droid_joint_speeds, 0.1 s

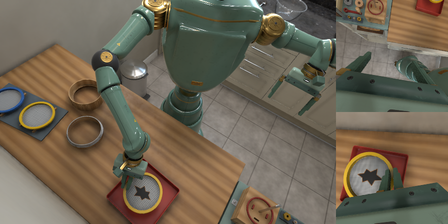R joints 88 32 -108 69 -134 61 48, 660 -266 78, 49 -13 -86, -20 -98 3, 9. L joints 68 76 -35 135 -121 114 -15, 367 289 321, 34 -21 -92, -55 -83 -1, 110. Torso joints 385. Base. Camera 849 -188 891, -55 6 -83, -7 99 12

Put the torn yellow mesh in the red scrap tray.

[0.00, 0.00, 0.00, 0.00, 0.00, 0.00, 0.00, 1.00, 0.00, 0.00, 0.00, 0.00, 0.00, 0.00, 0.00, 0.00, 0.000, 0.000, 0.000, 0.00]
